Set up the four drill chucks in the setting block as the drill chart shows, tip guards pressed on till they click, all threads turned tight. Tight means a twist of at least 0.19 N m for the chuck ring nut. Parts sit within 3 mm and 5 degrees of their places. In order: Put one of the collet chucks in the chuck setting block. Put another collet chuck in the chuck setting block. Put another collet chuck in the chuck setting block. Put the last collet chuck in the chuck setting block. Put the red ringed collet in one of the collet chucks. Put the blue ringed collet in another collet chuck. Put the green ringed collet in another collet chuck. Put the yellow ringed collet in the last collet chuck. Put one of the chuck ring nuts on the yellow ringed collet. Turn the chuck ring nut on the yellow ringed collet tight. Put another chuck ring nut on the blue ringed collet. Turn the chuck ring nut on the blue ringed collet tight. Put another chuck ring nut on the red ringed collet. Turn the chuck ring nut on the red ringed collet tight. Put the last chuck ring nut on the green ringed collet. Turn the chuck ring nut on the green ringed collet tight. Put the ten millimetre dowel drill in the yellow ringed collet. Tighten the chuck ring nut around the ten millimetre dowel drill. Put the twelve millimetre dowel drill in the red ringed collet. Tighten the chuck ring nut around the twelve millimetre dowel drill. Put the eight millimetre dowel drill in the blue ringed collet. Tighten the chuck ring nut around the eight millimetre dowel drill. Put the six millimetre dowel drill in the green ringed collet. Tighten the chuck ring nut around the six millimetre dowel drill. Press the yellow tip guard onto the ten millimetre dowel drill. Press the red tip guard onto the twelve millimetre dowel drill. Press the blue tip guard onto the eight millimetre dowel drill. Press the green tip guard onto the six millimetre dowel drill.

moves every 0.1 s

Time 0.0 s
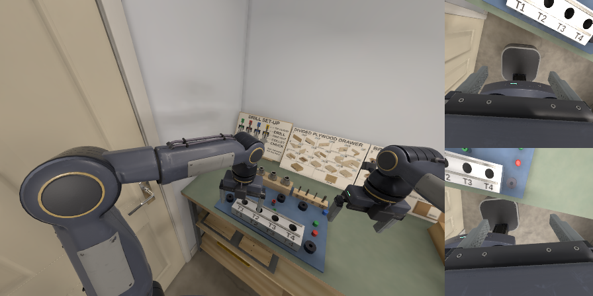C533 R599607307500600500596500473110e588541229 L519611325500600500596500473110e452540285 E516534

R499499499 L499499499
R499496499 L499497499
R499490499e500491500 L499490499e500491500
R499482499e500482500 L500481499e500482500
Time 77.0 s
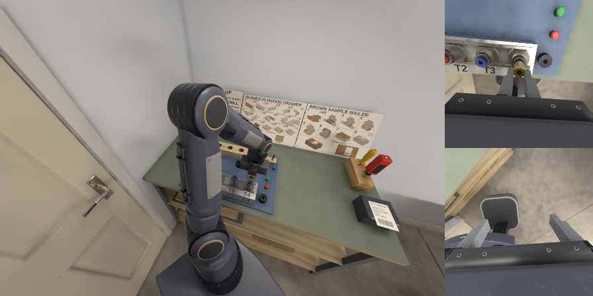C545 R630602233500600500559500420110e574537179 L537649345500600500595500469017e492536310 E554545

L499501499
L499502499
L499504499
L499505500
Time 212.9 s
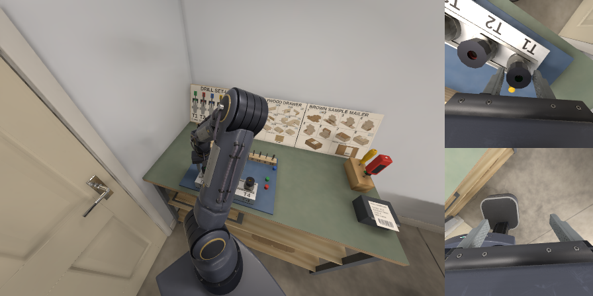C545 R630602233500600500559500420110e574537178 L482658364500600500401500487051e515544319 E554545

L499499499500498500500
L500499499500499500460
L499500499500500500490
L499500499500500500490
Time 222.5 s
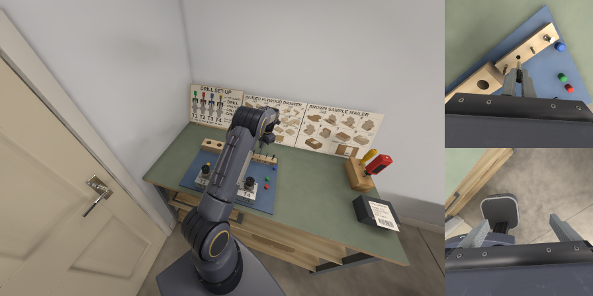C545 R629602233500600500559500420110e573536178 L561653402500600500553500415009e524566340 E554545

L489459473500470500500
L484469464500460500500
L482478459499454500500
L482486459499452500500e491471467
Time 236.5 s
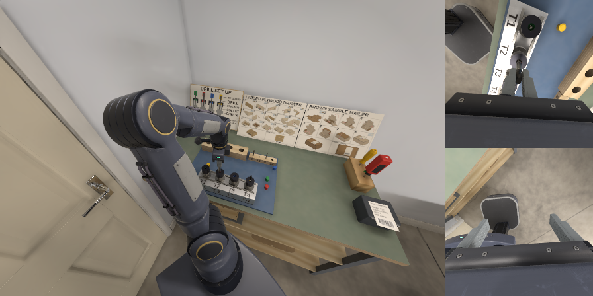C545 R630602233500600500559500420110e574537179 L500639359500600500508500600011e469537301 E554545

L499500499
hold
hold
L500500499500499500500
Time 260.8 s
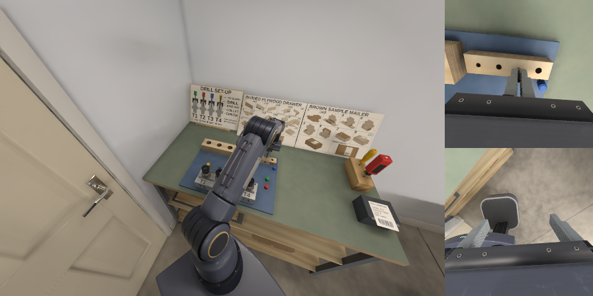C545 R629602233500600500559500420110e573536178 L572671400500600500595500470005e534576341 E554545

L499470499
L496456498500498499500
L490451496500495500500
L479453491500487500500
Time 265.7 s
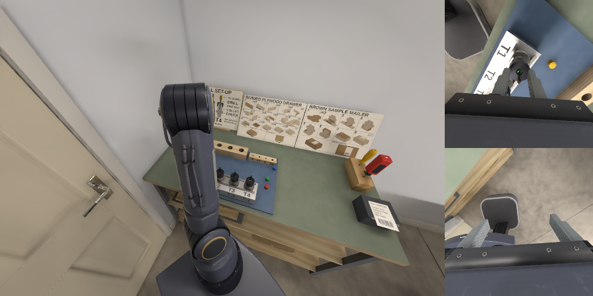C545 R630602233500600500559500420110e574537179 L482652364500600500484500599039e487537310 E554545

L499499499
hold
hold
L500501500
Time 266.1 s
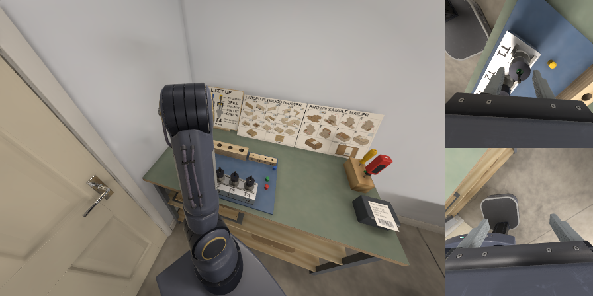C545 R630602233500600500559500420110e574537179 L482652364500600500484500599050e487537310 E554545

L500508500
L499515500500500500460
L499515499500500500460
L499510499500500500460
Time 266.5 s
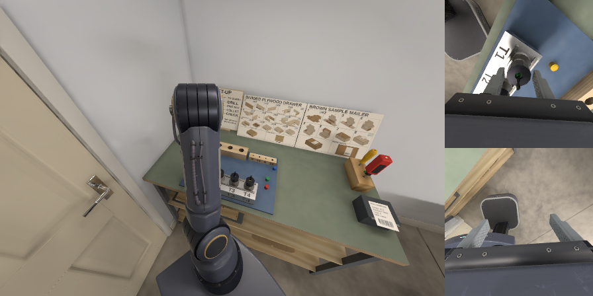C545 R630602233500600500559500420110e574537178 L482657365500600500483500599050e492538315 E554545

L499504499
L500501499501500499460
L500500498501500499490
L500500499500500500490
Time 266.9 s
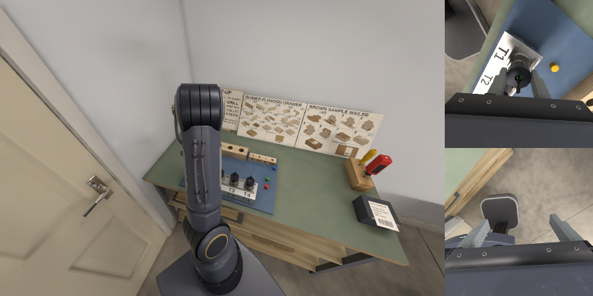C545 R630602233500600500559500420110e574537179 L482658365500600500484500599041e492539316 E554545

L500500499500500500490
hold
hold
hold
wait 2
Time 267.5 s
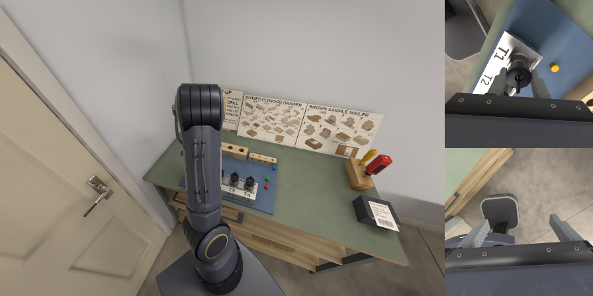C545 R630602233500600500559500420110e574537179 L482658365500600500484500599041e492539316 E554545

L500500499500523500500
L500500499500546500500
L500500499500557500500
L500500499500558500500
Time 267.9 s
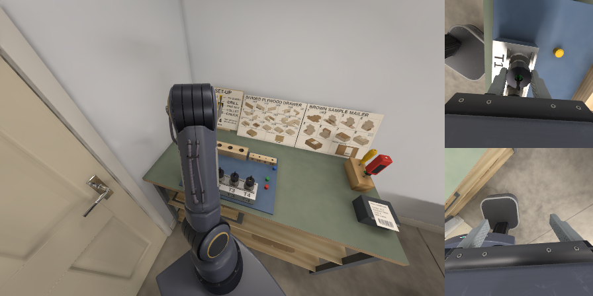C545 R630602233500600500559500420110e574537179 L482658365500600500525500597041e489539315 E554545

L500500498500558500500
L500500498500558500500
L500500498500557500500
L500500498500557500500
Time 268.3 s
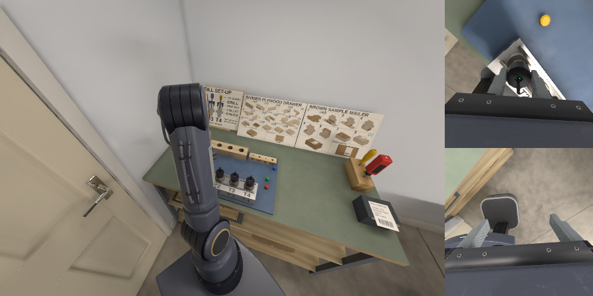C545 R630602233500600500559500420110e574537179 L482658365500600500593500537041e484539315 E554545

L499500498500558500500
L499500498500557500500
L499500498500551500500
L499500498500541500500
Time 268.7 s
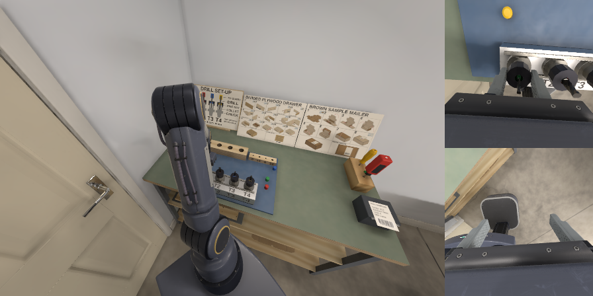C545 R630602233500600500559500420110e574537178 L482658365500600501594500467041e482539314 E554545

L499500499500532500500
L500500500500523500460
L500500500500513500490
L500500499500506500490
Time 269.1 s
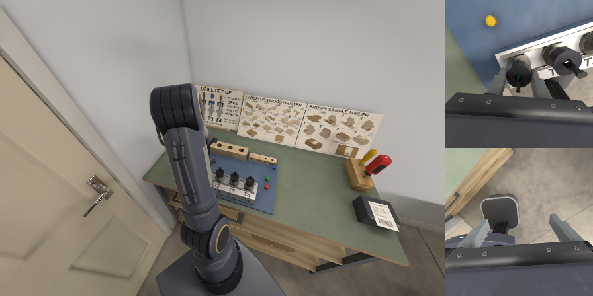C545 R630602233500600500559500420110e574537179 L482658364500600500574500433042e481539315 E554545

L500500500500502500490
hold
hold
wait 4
L500500500500501500510
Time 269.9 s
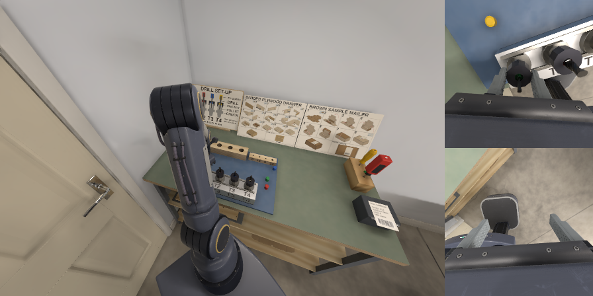C545 R630602233500600500559500420110e574537179 L482658364500600500574500432042e481539315 E554545

L500500500500501500509
hold
hold
L499492499
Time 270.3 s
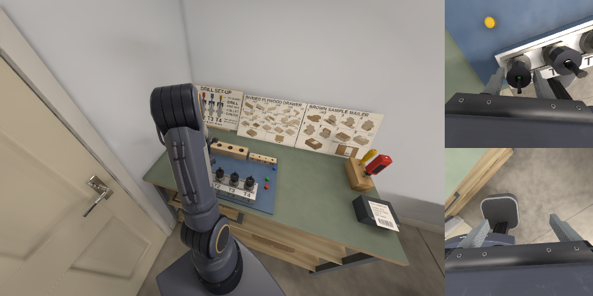C545 R630602233500600500559500420110e574537179 L482658365500600500573500432051e481539315 E554545

L500480499
L500465499
L499456499
L499455505500498500500
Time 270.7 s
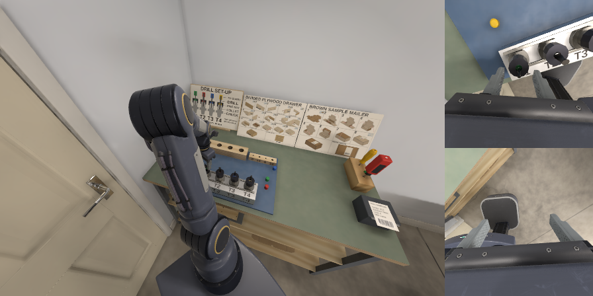C545 R630602233500600500559500420110e574537179 L482646365500600500573500432051e475536305 E554545

L499462516500495500500
L500480528500491500484
L500507536499489500500
L500528538499489500500
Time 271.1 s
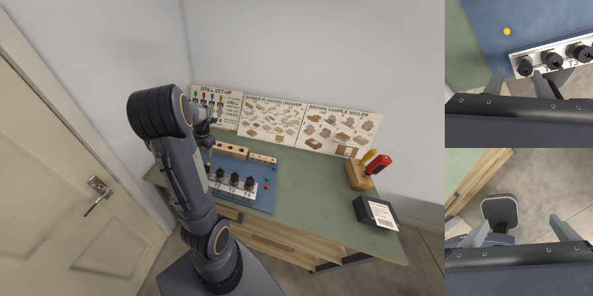C545 R630602233500600500559500420110e574537179 L482637375500600500580500440047e478537309 E554545

L500538536500490500500
L499542529501491500500
L499544522501493500500
L499546515501495500500
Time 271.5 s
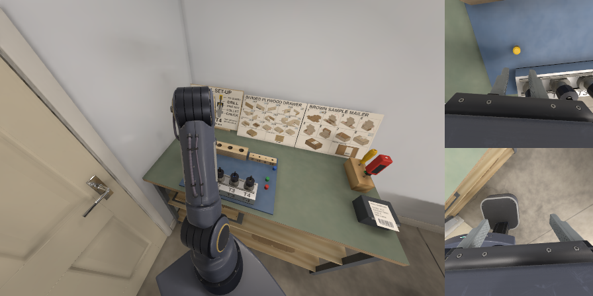C545 R630602233500600500559500420110e574536178 L482654387500600499587500451035e488546328 E554545

L499545509501497500500
L499537503
L499526500
L500514499
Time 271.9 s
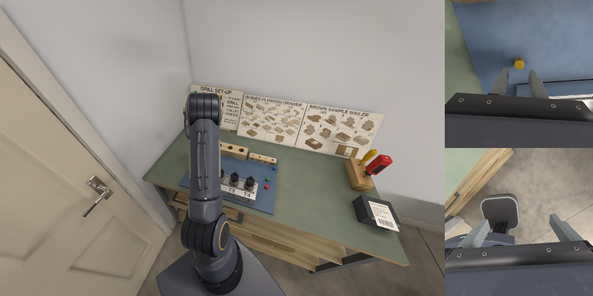C545 R630602233500600500559500420110e574536178 L482670390500600500588500453035e491554338 E554545

L500507498
L500503499
hold
hold
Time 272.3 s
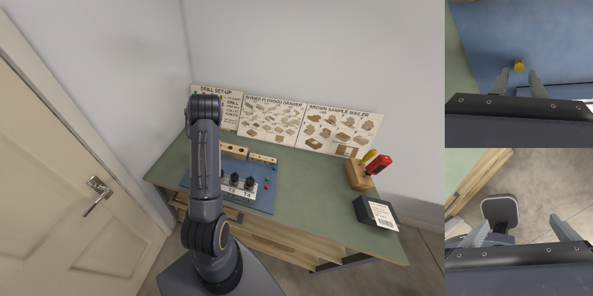C545 R630602233500600500559500420110e574536178 L482673390500600500588500453035e491555339 E554545

hold
L500505499
L501511500
L501516500
L500517500500500500465
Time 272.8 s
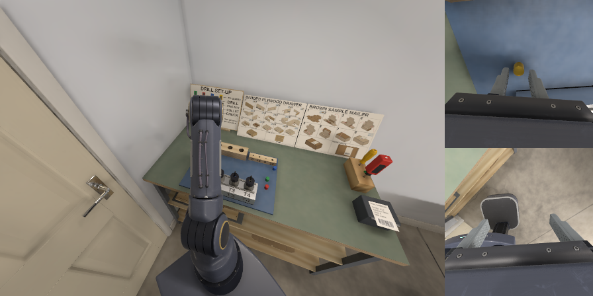C545 R630602233500600500559500420110e574537178 L482677390500600500588500453035e492557341 E554545

L499514499
L499508500
hold
hold
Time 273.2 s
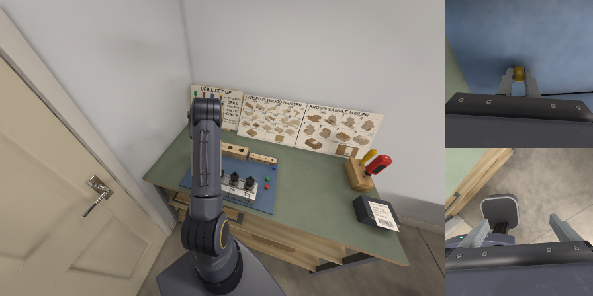C545 R630602233500600500559500420110e574537178 L482681391500600500588500453020e492560344 E554545

hold
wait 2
L500487499
L501472497
L506458494
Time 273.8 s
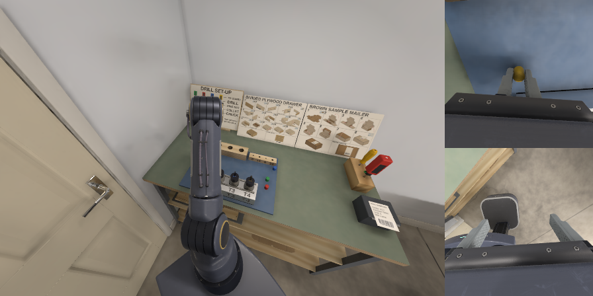C545 R630602233500600500559500420110e574536178 L482678390500600500588500453020e491557341 E554545

L512453489
L519454484
L525459478
L531467473
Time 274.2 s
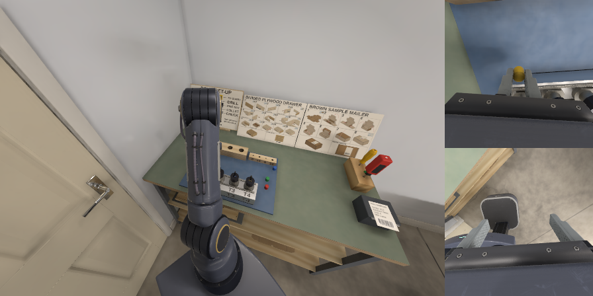C545 R630602233500600500559500420110e574537178 L488659386500600500588500453020e491545327 E554545

L535474470
L537479469
L538480469
L538481469
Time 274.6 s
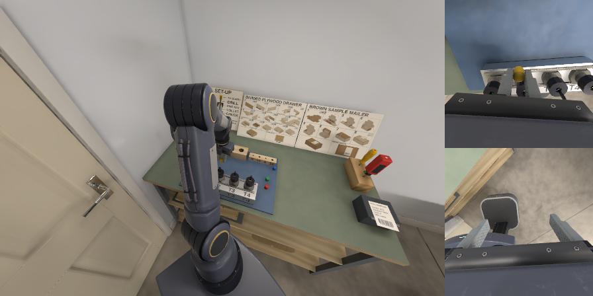C545 R630602233500600500559500420110e574537179 L505648372500600500588500453020e487539315 E554545

L539480468
L538481468
L538481468
L538481468
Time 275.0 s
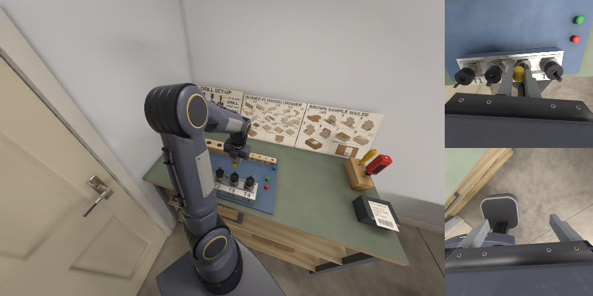C545 R630602233500600500559500420110e574537179 L520641361500600500588500453020e482536308 E554545

L537482469
L535490471
L528502477
L516511486
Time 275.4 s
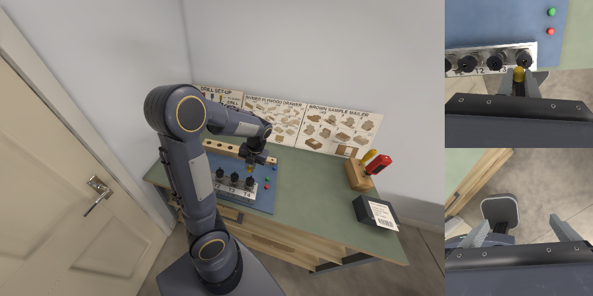C545 R630602233500600500559500420110e574537179 L536636348500600500588500453020e483536307 E554545

L505514494
L500511498
L499505499
L499501500
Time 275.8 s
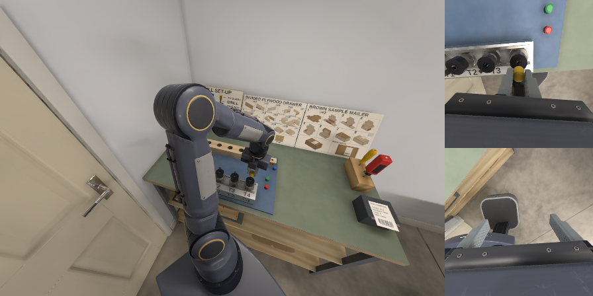C545 R630602233500600500559500420110e574537179 L538640346500600500588500453020e486536308 E554545

L499500500
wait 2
L499501499
L499502499
L499504499
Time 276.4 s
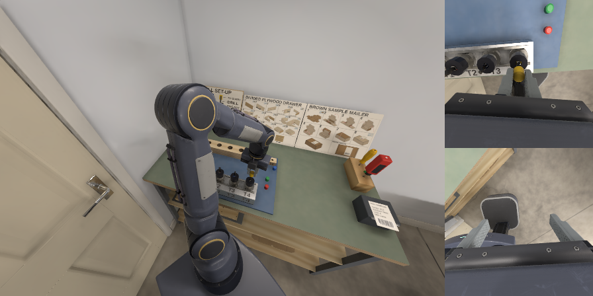C545 R630602233500600500559500420110e574537179 L538641346500600500588500453020e487536309 E554545

L499505499
L499507499
L499508499
L499509499
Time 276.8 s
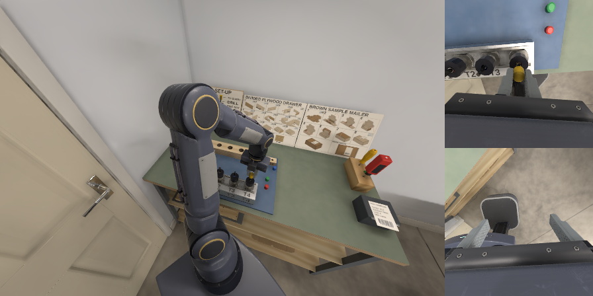C545 R630602233500600500559500420110e574537179 L537644346500600500588500453020e489536310 E554545

L499510500
L499509500
L499508499
L499508499
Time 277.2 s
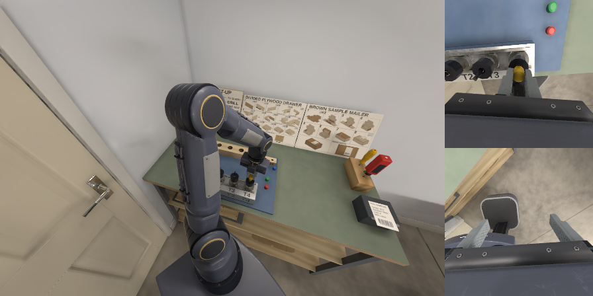C545 R630602233500600500559500420110e574537179 L538647346500600500588500453020e491537311 E554545

L499510499e510501501
L499510499
L499510499500500500500
L498509499
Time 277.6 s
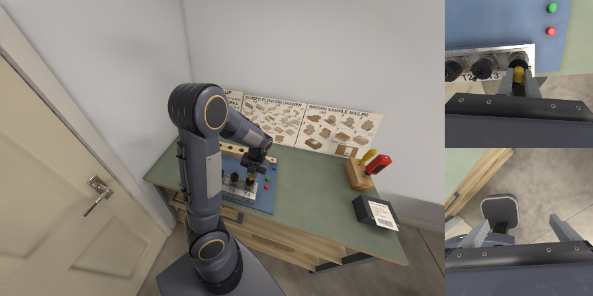C545 R630602233500600500559500420110e574537179 L538648347500600501588500453020e492537311 E554545

hold
L498507499
L498503498
L498498498
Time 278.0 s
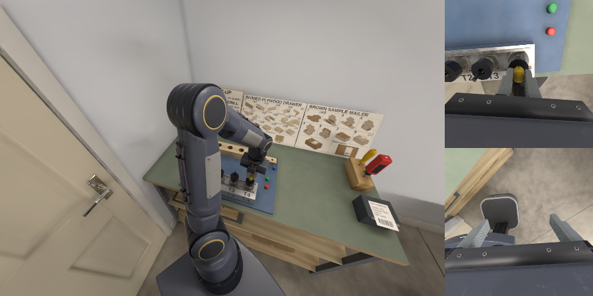C545 R630602233500600500559500420110e574537179 L538648347500600501588500453020e492536310 E554545

L498495499
L499492499
hold
hold
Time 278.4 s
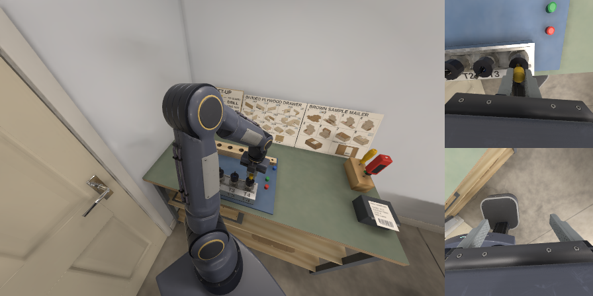C545 R630602233500600500559500420110e574537179 L537646346500600500588500453020e490536309 E554545

L499499499
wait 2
L499503499
L499507499500500500515
L499506500
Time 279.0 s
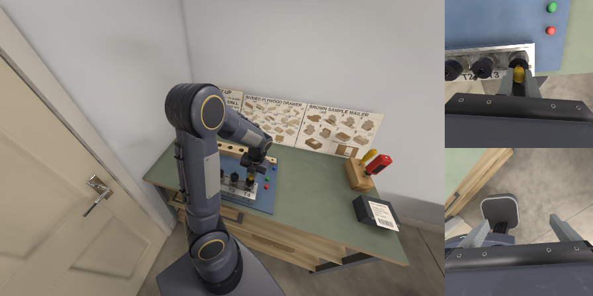C545 R630602233500600500559500420110e574537179 L537647346500600500588500453020e491536310 E554545

hold
L499500499
hold
hold
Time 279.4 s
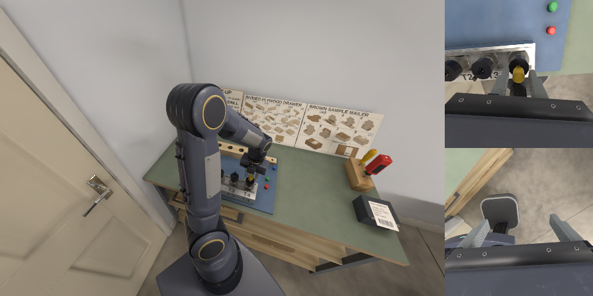C545 R630602233500600500559500420110e574537179 L537648346500600500588500453035e492536310 E554545

L500497500
L500486500
L501472500
L509463502
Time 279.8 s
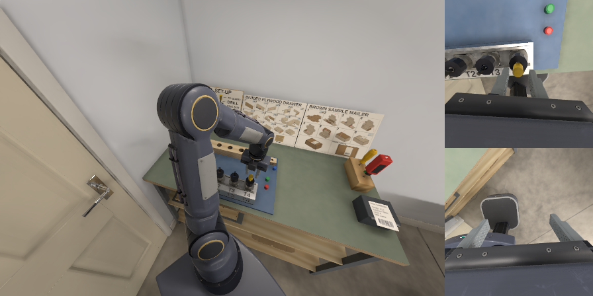C545 R630602233500600500559500420110e574537179 L538640346500600500588500453035e488536308 E554545

L521462505
L535474508
L545491511
L547510511
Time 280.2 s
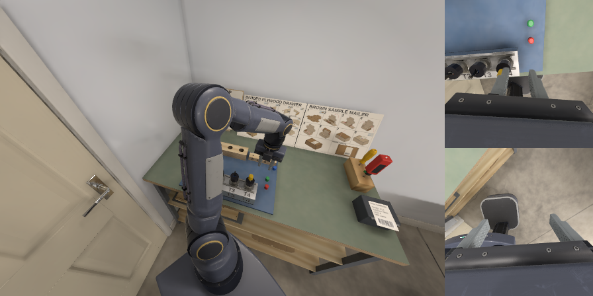C545 R630602233500600500559500420110e574537179 L551632350500600500588500453035e494536310 E554545

L542524510
L527537507
L513547504
L503553501
